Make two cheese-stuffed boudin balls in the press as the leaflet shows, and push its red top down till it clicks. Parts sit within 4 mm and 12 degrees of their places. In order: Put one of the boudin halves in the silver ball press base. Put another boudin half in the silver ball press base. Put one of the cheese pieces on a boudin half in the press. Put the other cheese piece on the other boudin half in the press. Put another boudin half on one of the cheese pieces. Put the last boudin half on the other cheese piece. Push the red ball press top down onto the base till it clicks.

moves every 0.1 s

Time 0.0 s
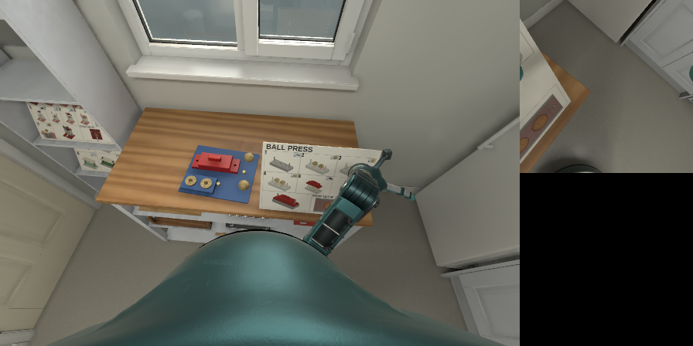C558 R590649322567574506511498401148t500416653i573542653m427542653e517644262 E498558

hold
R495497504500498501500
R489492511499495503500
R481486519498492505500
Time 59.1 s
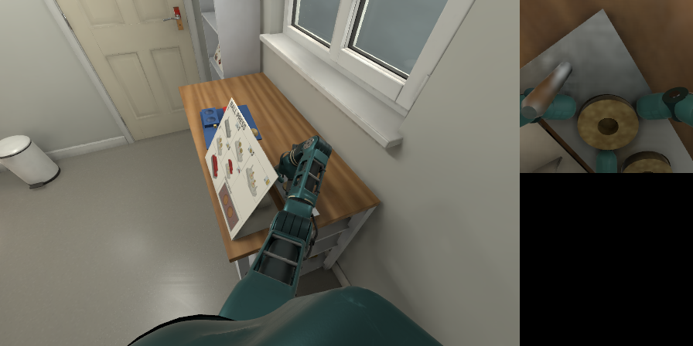C549 R528664375500600500575500434055t500464641i531518641m469518641e517614303 E455549

R500479499502501500500
R501466496505503499500
R502458492507505498500
R503454489509506498500
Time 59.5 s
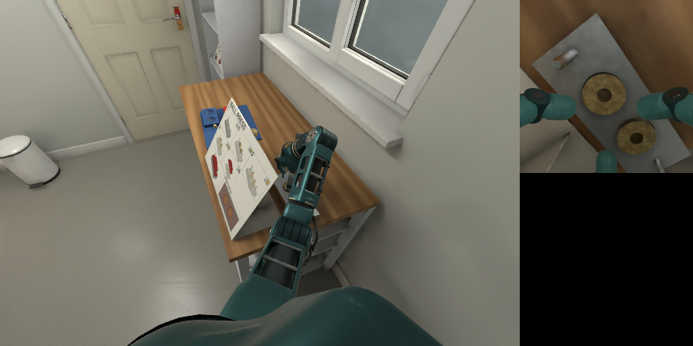C549 R529650374502600507572503431055t500464641i531518641m469518641e517617300 E455549

R504453488511508498500
R504452487512510498500
R504452487512511498500
R504452487512511499500
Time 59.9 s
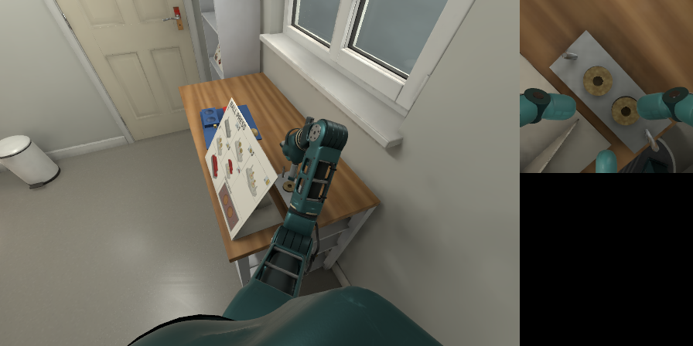C549 R531626368508596526560516422055t500464641i531518641m469518641e518621297 E455549

R505452487511511499500
R505452487511511500500
R505452487511512501500
R505454487510512501500
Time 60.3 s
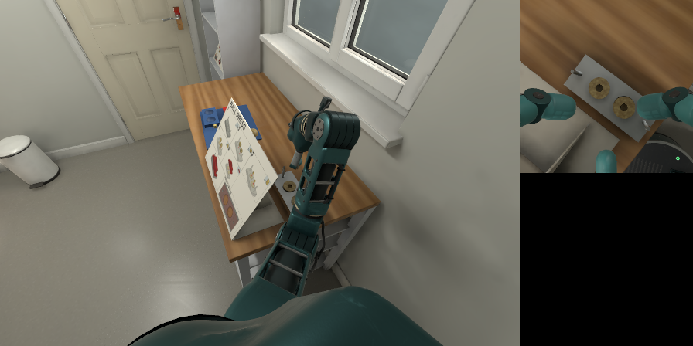C549 R533608363513591540548529417055t500464641i531518641m469518641e520619298 E455549

R504457488509511501500
R504466491507508502500
R503477494505505501500
R502489497502503500500
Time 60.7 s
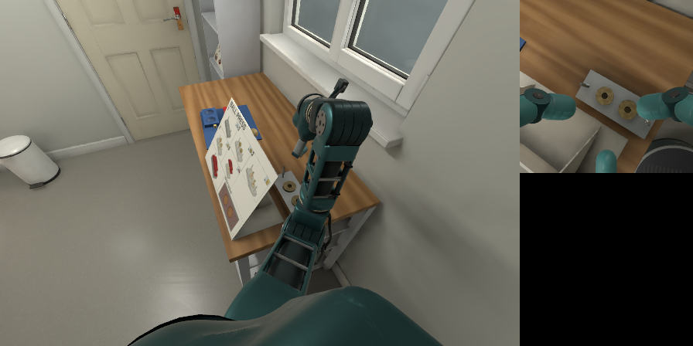C549 R535592359517586548536540416055t500464641i531518641m469518641e523613301 E455549

hold
hold
R499500500500500500500
hold
B500500503
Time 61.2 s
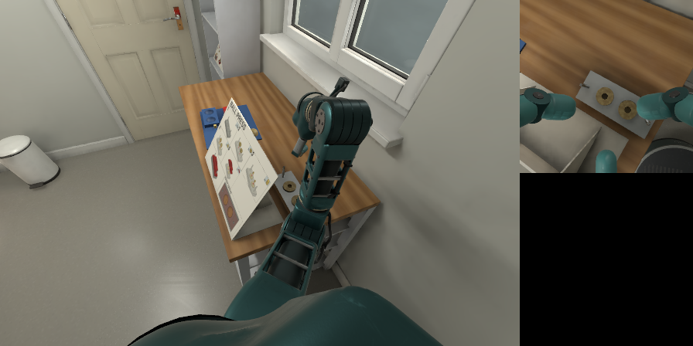C549 R535592359517586548535540415055t500464641i531518641m469518641e523613301 E455549

B500500510
B500500522
B500500534
R498500500 B500500544
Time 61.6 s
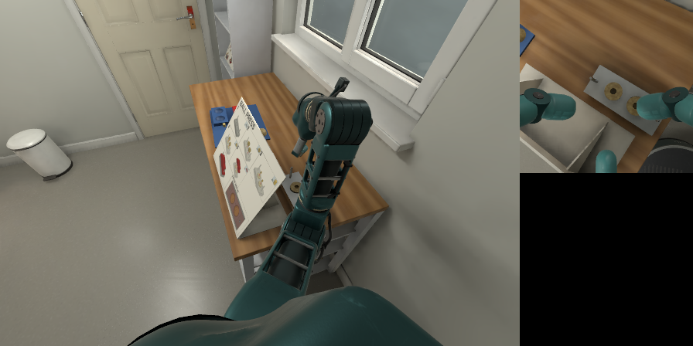C549 R535592359517586548535540415055t500464641i531518641m469518641e522613301 E455549

B500500553
R499500500 B500500561
B500500568
R499500500 B500500573
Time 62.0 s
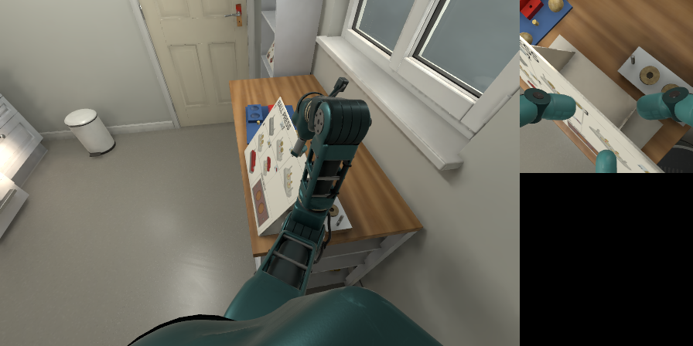C549 R534592359517586548535540415055t500464641i531518641m469518641e523613301 E455549

B500500576
B501500577
B501500576
B500500575
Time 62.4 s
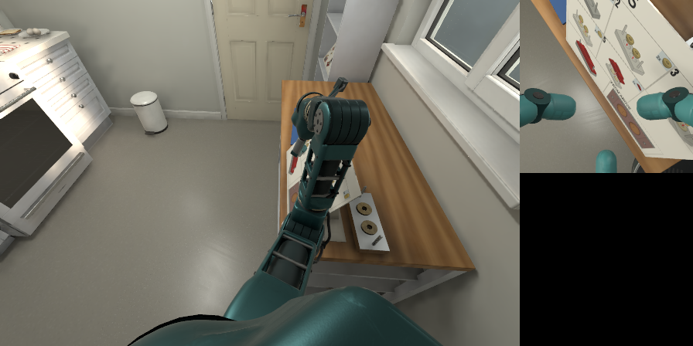C549 R534592359517586548535540415055t500464641i531518641m469518641e523613301 E455549

B500500571
B500500566
B500500559
B500500550
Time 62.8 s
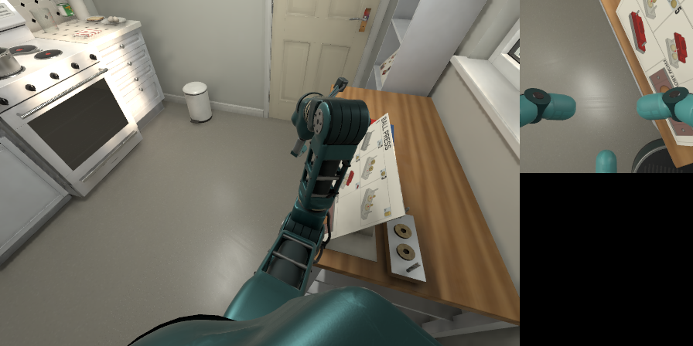C549 R534592359517586548535540415055t500464641i531518641m469518641e523613301 E455549

R501500500 B501500540
B501500529
R501500500 B500500518
hold
